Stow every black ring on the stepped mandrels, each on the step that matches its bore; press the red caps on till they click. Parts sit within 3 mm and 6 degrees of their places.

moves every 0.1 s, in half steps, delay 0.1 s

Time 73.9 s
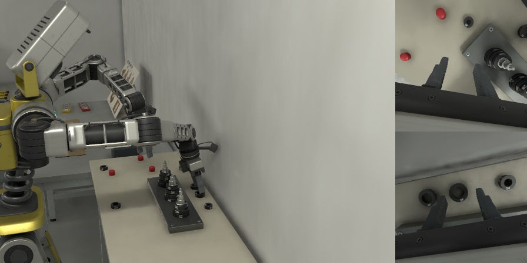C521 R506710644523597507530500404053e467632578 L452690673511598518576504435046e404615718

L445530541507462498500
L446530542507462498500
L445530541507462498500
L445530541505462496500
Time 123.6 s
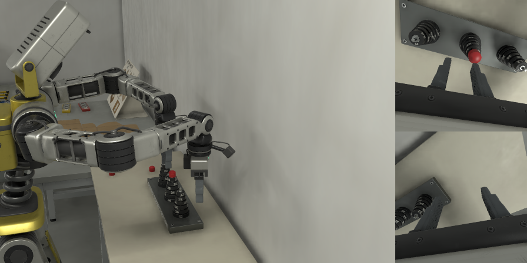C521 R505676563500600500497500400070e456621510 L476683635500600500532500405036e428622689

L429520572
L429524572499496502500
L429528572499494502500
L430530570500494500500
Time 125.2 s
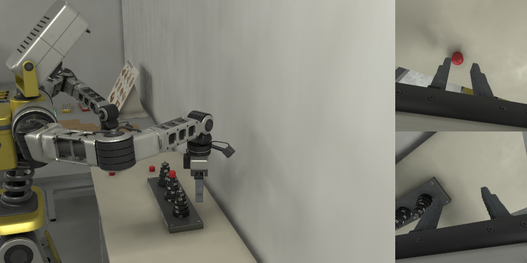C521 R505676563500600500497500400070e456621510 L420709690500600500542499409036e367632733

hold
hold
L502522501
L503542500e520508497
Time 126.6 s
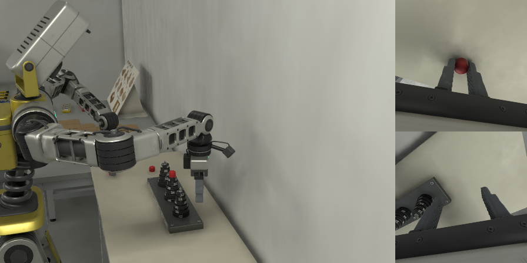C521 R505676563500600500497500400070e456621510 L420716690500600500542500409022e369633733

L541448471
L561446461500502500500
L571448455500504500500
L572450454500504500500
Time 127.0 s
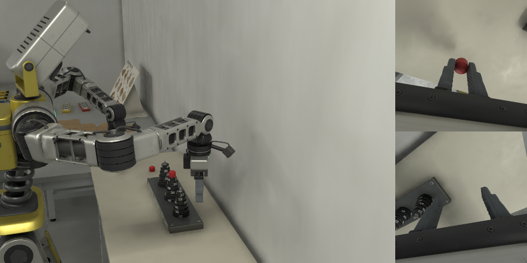C521 R505676563500600500497500400070e456621510 L430705684500600500542500409022e377630731

L573450452
L575452453500504500500
L575454453e573472459
Re500494500 L576454452500504500500e568474456
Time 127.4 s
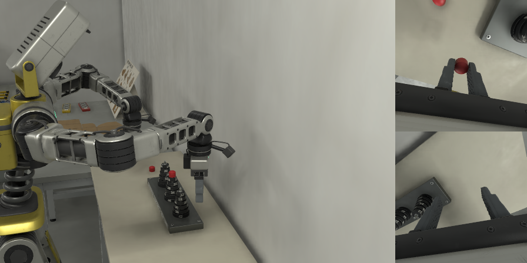C521 R505676563500600500497500400070e456621510 L446695674499600500539500408022e394626725

L576454452501504498500e566478452
L576458452500504497500
L576462452498504499500
L573464452
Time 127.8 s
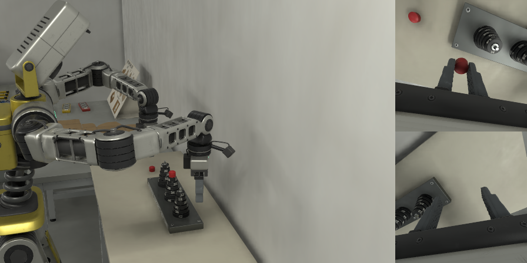C521 R505676563500600500497500400070e456620510 L465684662500600500536500407022e412621712

L559476461
L544488471501502498500
L524498485
L508500496
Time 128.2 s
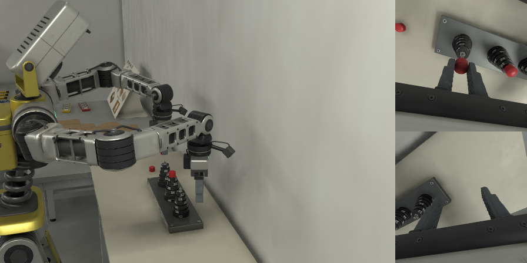C521 R505676563500600500497500400070e456620510 L474681656500600500535500406022e419620704

hold
hold
hold
L500520500
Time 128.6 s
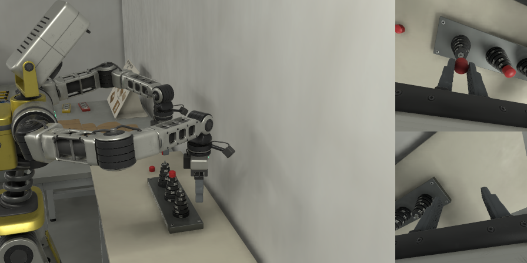C521 R505676563500600500497500400070e456620510 L475681656500600500535500406022e420620703

L499540502
L499542502
L500532500
L500528500
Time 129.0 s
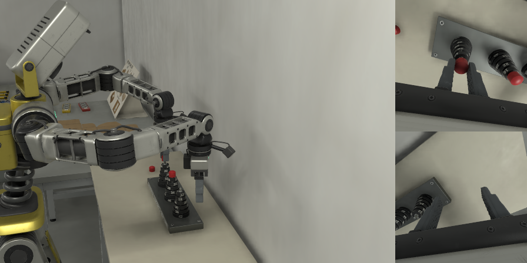C521 R505676563500600500497500400070e456620510 L475688656500600500535500406022e420623703

L500528500
L500520500
L500516500
L500506500
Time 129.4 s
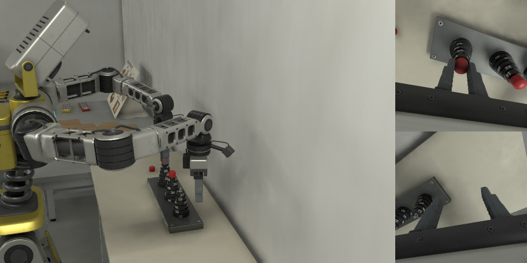C521 R505676563500600500497500400070e456620510 L474690656501600500535500406022e420625703

L500496500
L500494500
hold
hold
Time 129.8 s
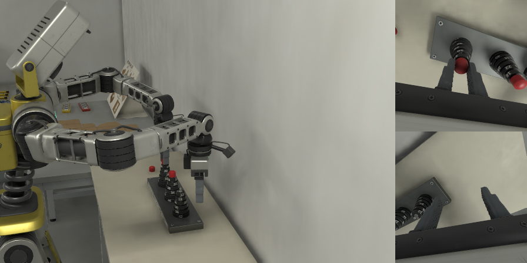C521 R505676563500600500497500400070e456620510 L474690656500600500535500406022e420625703

hold
L500494500500500500510
hold
hold
hold
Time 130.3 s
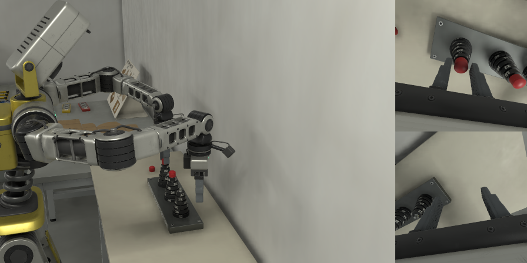C521 R505676563500600500497500400070e456620510 L475689656500600500535500406032e420624703

L500498500
L498480503
L496462512500500500503
L489466532500502497500
L482486551502506494500
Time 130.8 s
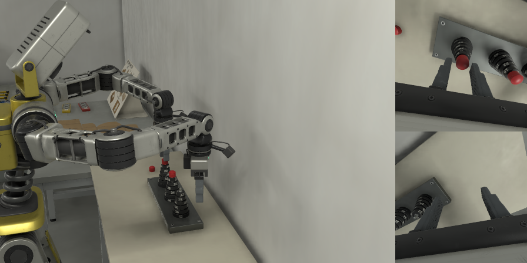C521 R505676563500600500497500400070e456620510 L474685657500600500535500406035e419622704

L474510568503508490500e449494555
L470530580503510490500
L471542583504510488500
L472550581504510488500
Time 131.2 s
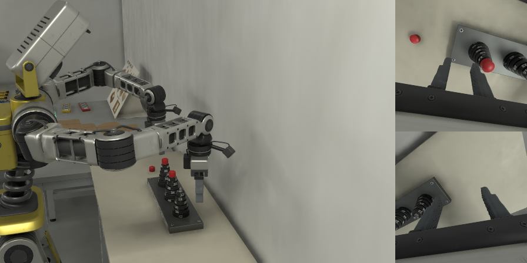C521 R505676563500600500497500400070e456620510 L469686671507600502530499405035e409622715

L472554579502512487500
L474554575504512485500
L474558573504510488500
L477558565503508490500
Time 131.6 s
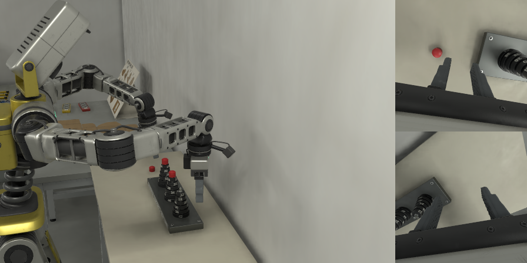C521 R505676563500600500497500400070e456620510 L463697688517598503521499402035e395627725

L480552550503506492500
L488542533502504494500
L495524516
hold
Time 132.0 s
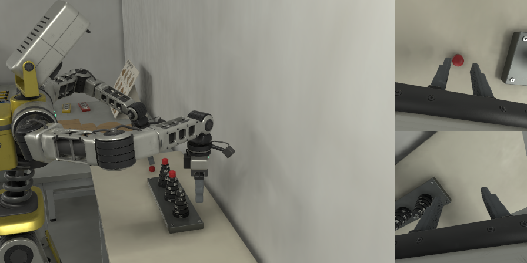C521 R505676563500600500497500400070e456620510 L459708699523597504516500401035e385632729

hold
hold
L501522498
L501540498
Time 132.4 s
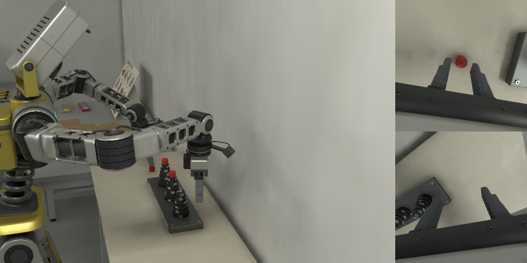C521 R505676563500600500497500400070e456620510 L459710699524597504517500401035e385632729

L500536500
L500518500500500500477
L500508500
L500504500
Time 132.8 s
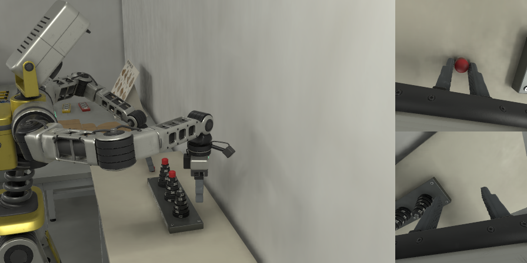C521 R505676563500600500497500400070e456620510 L459716699523597504516500401022e386635728

hold
L500502500
hold
L500496500
L501470498e495480504
L502436494
L507414478500504500500
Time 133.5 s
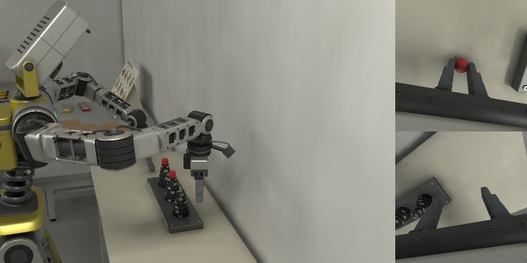C521 R505676563500600500497500400070e456620510 L459714699524597504516500401022e386634729

L514408458500506500500
L520416435500508500500
L525430419500510500500
L528444409500510500500
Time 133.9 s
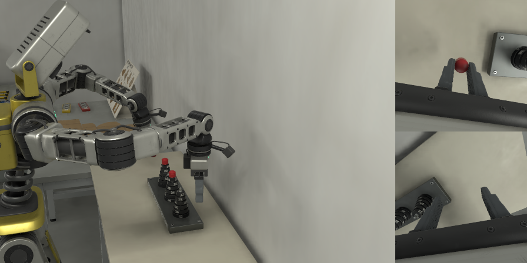C521 R505676563500600500497500400070e456620510 L461695691524597503513500401022e389627728

L530454403500510500500e568470458
L531462401500512500500
L531468398500514500500
L532474397500512500500
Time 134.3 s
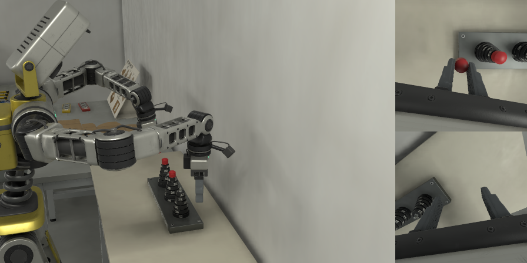C521 R505676563500600500497500400070e456620510 L468684670524597502505500400022e403621719

L533478395500512500500
L533482392498512499500
L533486392498512499500
L531490394500512500500
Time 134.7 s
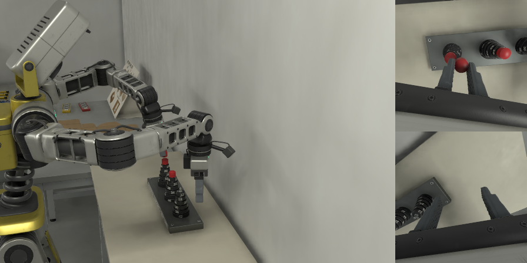C521 R505676563500600500497500400070e456620510 L475679648524597499495500400022e418619705

L533494395500512500500
L534498393498512499500
L533500392498512499500
L531506394498510499500
